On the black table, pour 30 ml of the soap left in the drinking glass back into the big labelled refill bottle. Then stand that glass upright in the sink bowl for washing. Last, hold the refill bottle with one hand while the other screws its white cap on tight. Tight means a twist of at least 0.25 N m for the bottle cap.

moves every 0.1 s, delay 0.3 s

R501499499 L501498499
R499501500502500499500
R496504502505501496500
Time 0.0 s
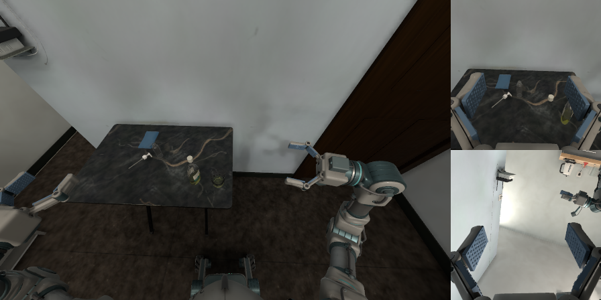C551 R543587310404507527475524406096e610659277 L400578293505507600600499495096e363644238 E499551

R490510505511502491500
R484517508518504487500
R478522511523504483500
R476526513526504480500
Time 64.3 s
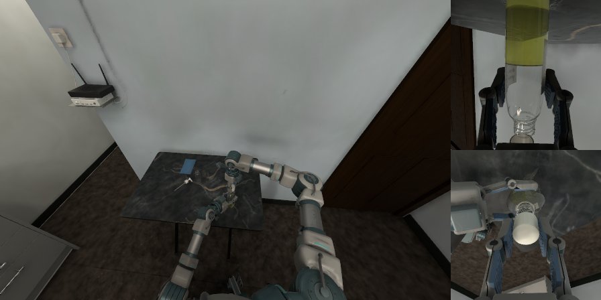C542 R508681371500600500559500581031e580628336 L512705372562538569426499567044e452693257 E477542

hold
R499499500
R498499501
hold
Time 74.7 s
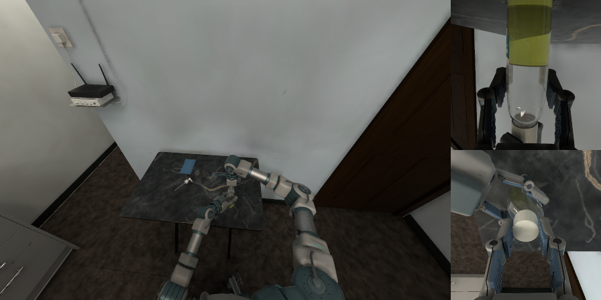C542 R508688371500600499506501600035e578645334 L512705372563538568427500568053e451693258 E477542

R499499499
R499497499 L498498497
R499493499 L496497494
R500487498 L491496489
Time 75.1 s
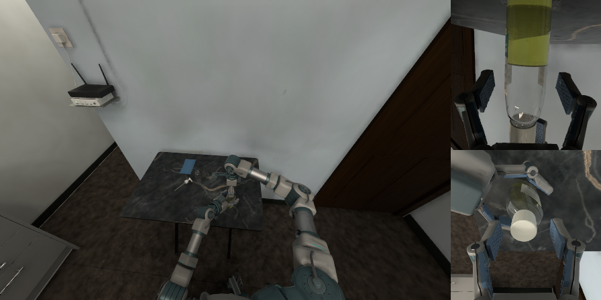C542 R508688371500600499506501600062e578645334 L512705372563538568427500568078e451693258 E477542

R500480497501500500500 L485495483
R502476493503500501500 L480493477
R504474486505500502500 L476490472
R507474477508500503500 L474486470
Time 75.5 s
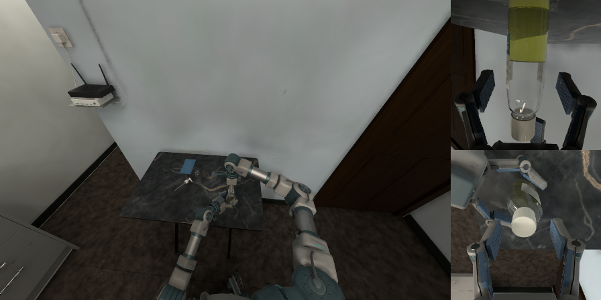C542 R508685371500600499506501600062e577644334 L509704369563538568427500568078e450694256 E477542

R511477468511500504500 L473482469e478510479
R511482465512500504500e524511486 L476482472
R510486469510500503500e509537484 L481483477
R509489475509500503500e497547484 L485485482
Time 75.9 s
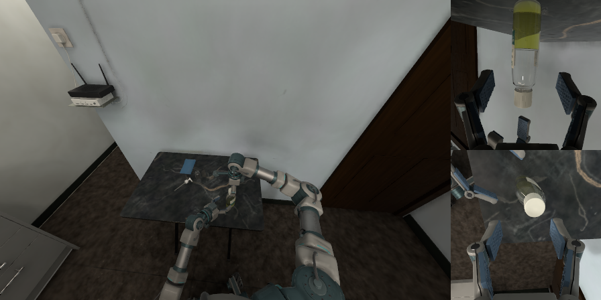C542 R510675364496599509506491599062e583641333 L499700358563538568426500568078e444700246 E477542

R507493481507500502500e496537487 L488488487500501500500
R505495486504500501500e496522492 L492491491
R502496492502500500500e497511496 L496494495
R500498497
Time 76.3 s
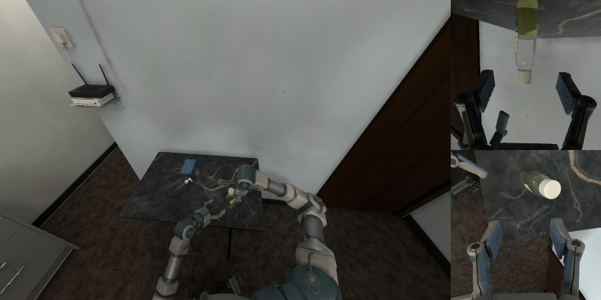C542 R515669352490596525507476597062e589652327 L491694349563538568426500568078e437702239 E477542

hold
hold
hold
hold
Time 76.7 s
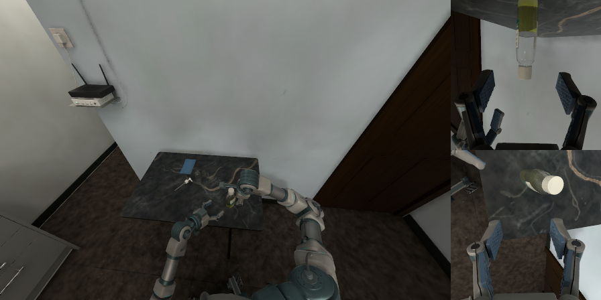C542 R516668350490596528507473596062e588658324 L489692348563538568427500568078e435703238 E477542

hold
hold
hold
hold
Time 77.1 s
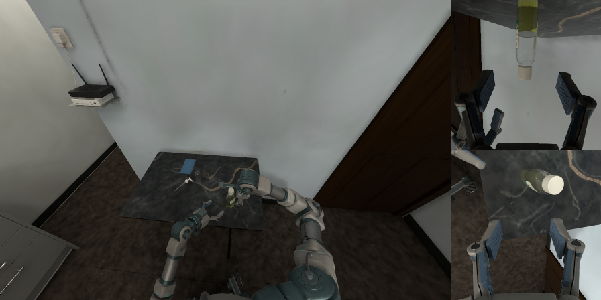C542 R516668350490596527507473596062e588658325 L489692348563538568427500568078e435703238 E477542

hold
hold
hold
hold
